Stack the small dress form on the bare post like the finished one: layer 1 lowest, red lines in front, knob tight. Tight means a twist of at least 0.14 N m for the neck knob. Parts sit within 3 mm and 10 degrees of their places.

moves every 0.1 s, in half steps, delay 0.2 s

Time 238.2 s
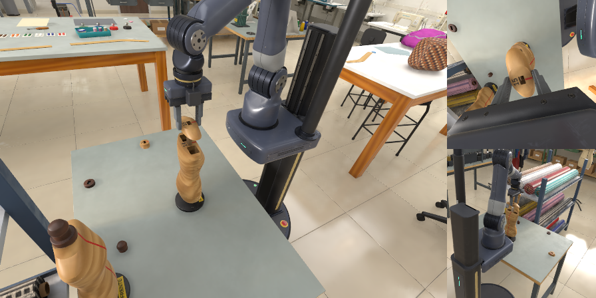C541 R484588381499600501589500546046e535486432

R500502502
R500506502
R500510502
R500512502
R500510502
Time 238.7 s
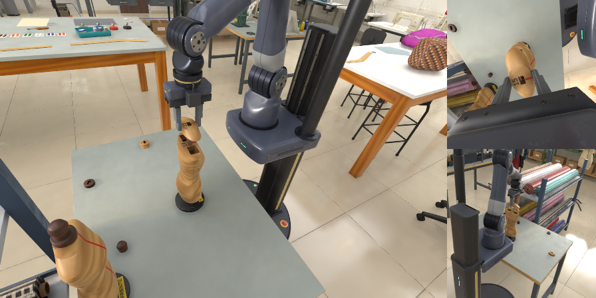C541 R484589381499600501589500546046e535486431

R500510500
R500510500
R500510502
R500510502
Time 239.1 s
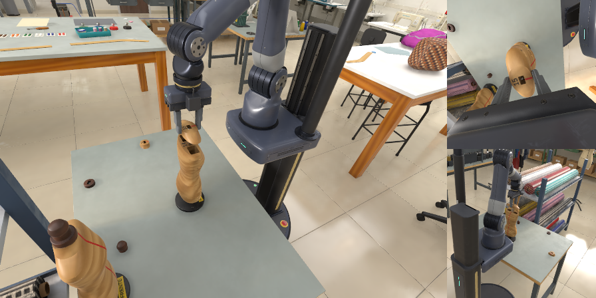C541 R484592381499600501589500546046e534486430

R500508502
R500504502
hold
hold
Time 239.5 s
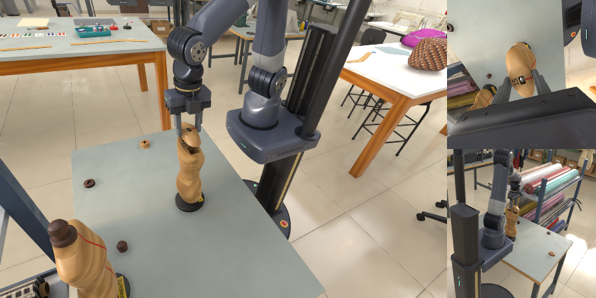C541 R484594381499600501589500546046e533486429

R500520502
R500540502500500498500
R500542500
R500530500500500500500
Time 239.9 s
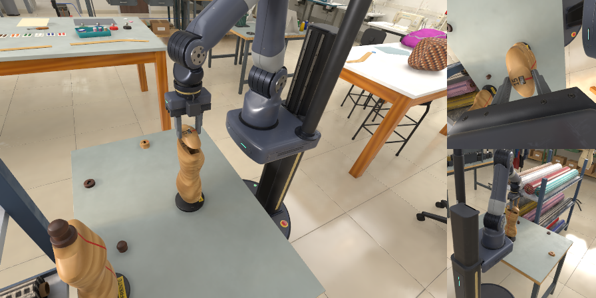C541 R484597381499600501589500546046e532487428

R500514502
hold
R500500502
hold
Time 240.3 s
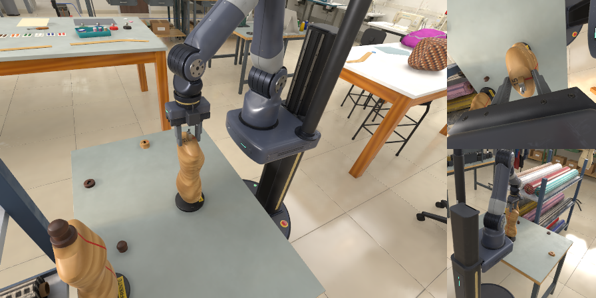C541 R483602381500600501589500546046e528488425

R500500502500500500517
hold
hold
hold
hold
